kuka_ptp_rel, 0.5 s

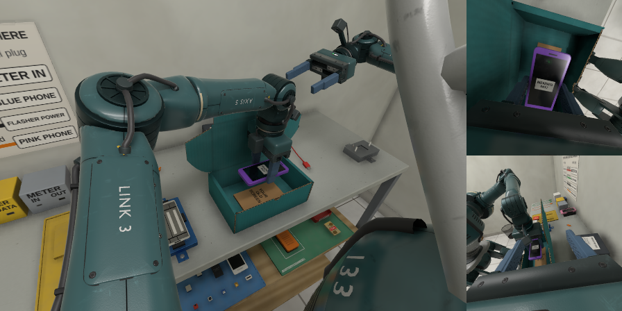R joints 105 45 -102 57 -9 88 -84, 548 -203 288, -12 95 -30, 99 12 0, 84. L joints 108 0 -106 77 -69 80 -11, 456 -66 105, 1 0 -100, -99 -11 -1, 58. Torso joints 294. Base. Camera 79 184 499, 72 -31 -62, -37 -93 4

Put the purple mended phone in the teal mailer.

R: PTP_REL {A1 0.03, A2 0.07, A3 0.00, A4 0.12, A5 -0.01, A6 -0.05, A7 0.01}
L: PTP_REL {A1 -6.88, A2 -1.03, A3 -4.57, A4 0.12, A5 -5.42, A6 -6.51, A7 1.37}
L: GRIP(48.6)
